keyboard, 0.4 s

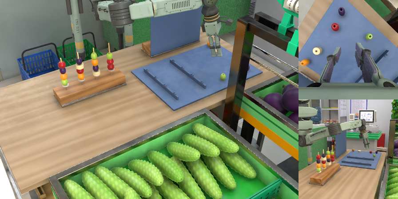R 297 829 1432, 25 96 -8, -32 0 -95, 41. Base. Camera 934, -1 61 79, 100 1 0

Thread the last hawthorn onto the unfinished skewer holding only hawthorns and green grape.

> d76 f21 w19 k1
